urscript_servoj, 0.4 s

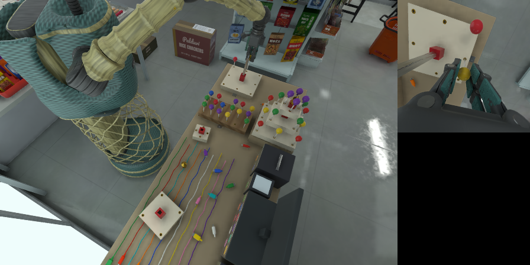R joints 126 -13 21 68 -14 -59 62, 875 98 962, 1 -5 -100, 53 85 -4, 24. Torso joints 602. Base. Camera 456 -845 1704, 6 51 -86, 100 -9 2
servoj([2.2017, -0.2308, 0.3674, 1.1934, -0.2523, -1.0217, 1.0892])
rq_move(201)
set_torso([0.602])
set_base([0.000, 0.000, 0.0000])

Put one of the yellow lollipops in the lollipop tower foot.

servoj([2.1920, -0.2337, 0.3622, 1.1944, -0.2533, -1.0079, 1.0904])
rq_move(211)
set_base([0.000, 0.000, 0.0002])
